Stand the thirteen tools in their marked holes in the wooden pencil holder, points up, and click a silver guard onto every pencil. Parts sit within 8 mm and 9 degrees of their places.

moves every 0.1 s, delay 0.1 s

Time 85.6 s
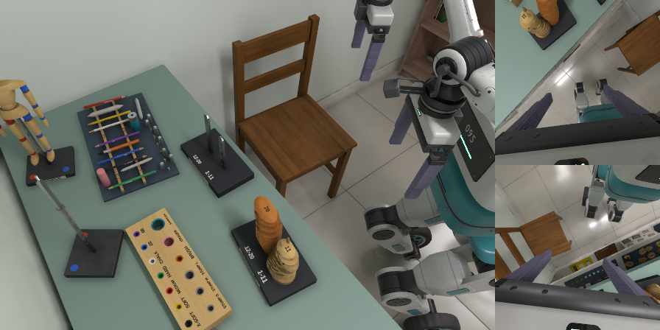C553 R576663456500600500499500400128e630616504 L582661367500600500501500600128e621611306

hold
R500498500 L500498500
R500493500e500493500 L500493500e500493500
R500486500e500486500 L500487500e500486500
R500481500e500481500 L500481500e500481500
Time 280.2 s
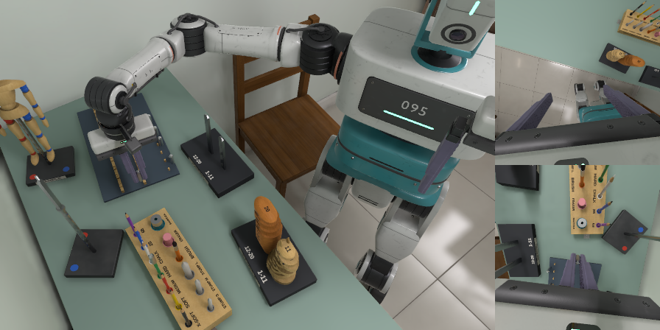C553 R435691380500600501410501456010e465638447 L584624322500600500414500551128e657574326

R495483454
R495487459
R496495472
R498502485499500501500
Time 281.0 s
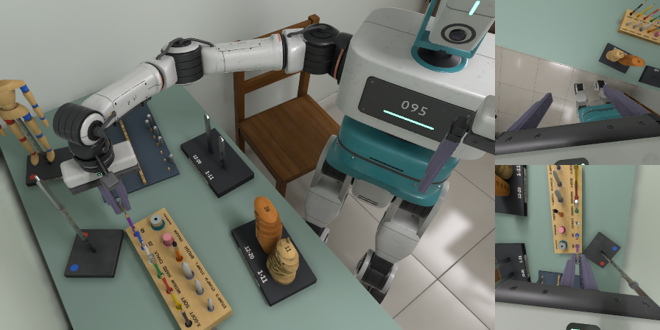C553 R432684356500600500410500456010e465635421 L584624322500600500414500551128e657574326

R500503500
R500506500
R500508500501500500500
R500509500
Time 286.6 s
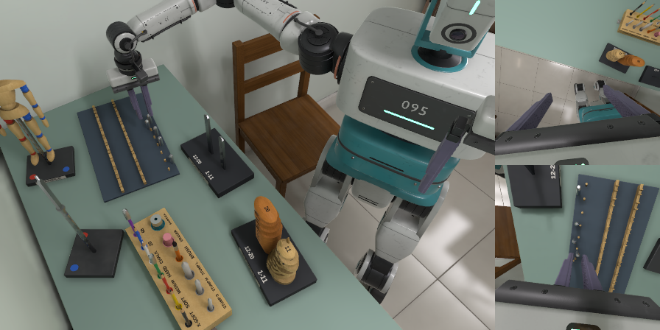C553 R423710453500600499410500456021e488627488 L584624322500600500414500551128e657574326

hold
hold
R499505500501500500500
R499511500
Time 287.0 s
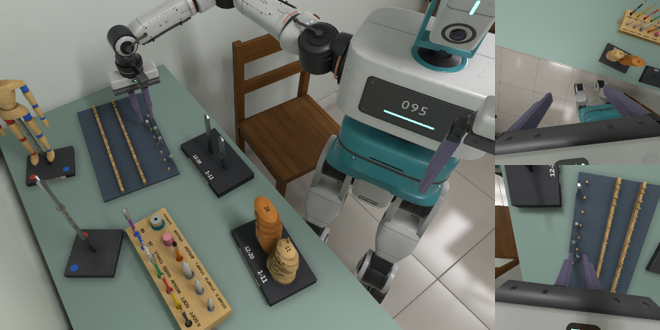C553 R423712453500600499410500456021e487627488 L584624322500600500414500551128e657574326

R499515500
R499515500
R500514500
R500513500
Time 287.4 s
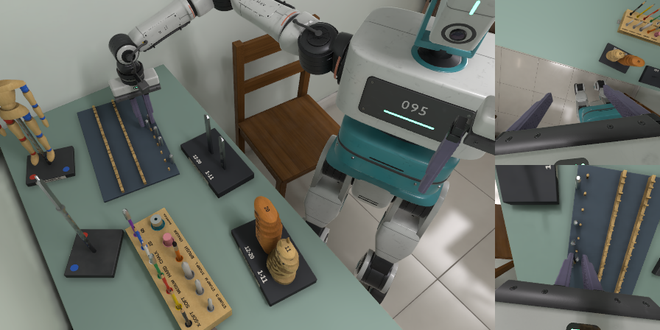C553 R422718453500600500410500456021e486628486 L584624322500600500414500551128e657574326

R500509500
R500505500
hold
R500501500
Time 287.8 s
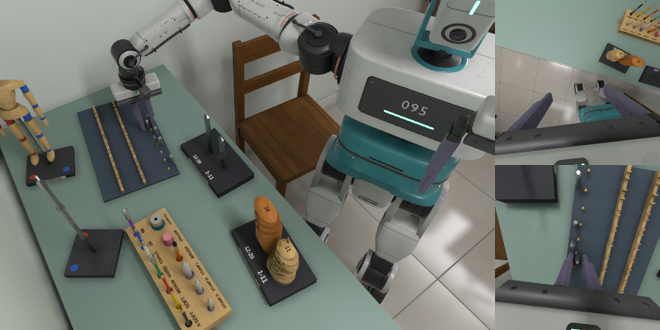C553 R423722453500600500410500456021e485628486 L584624322500600500414500551128e657574326

R500500500500500500479
R500500500
hold
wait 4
R499500499500500501500
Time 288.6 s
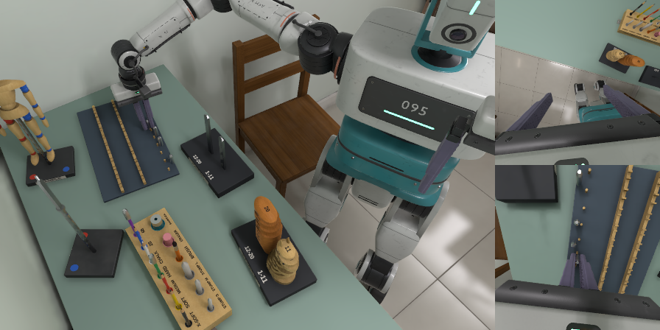C553 R423722453500600500410501456010e485628486 L584624322500600500414500551128e657574326

hold
hold
R499491499
R499480498
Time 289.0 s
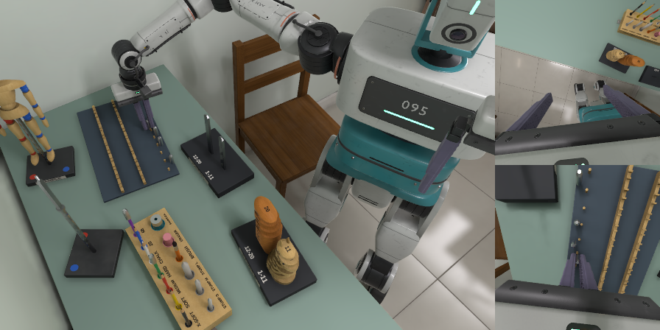C553 R423722453500600501410500456010e485628486 L584624322500600500414500551128e657574326

R502469493500501499500e504500504
R504464483499502498500
R507466469499504498500
R509472458499505497500
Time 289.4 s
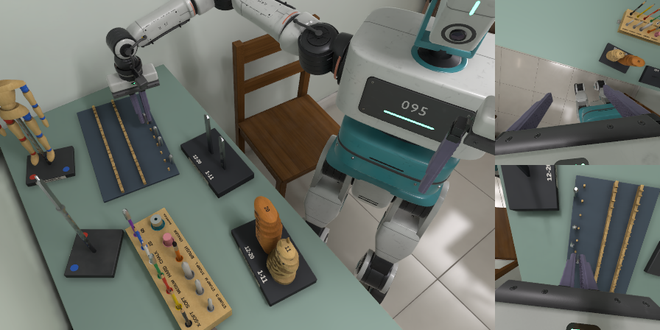C553 R423710449501600500410500457010e486628487 L584624322500600500414500551128e657574326

R510477453499506497500
R510481452499507497500
R510482451499506497500
R510483450499506497500
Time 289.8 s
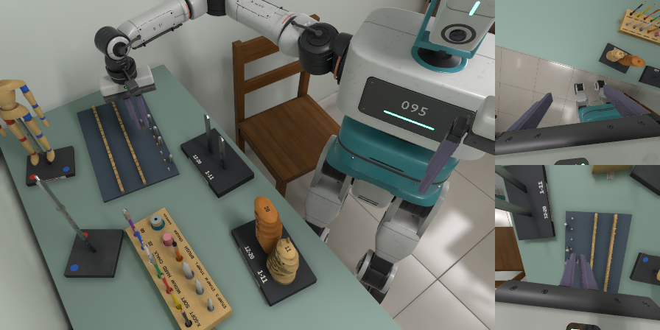C553 R427699430504600498406503466010e481630481 L584624322500600500414500551128e657574326

R510484450499506498500
R510485450499506499500
R510486449500506499500
R510486449501507499500
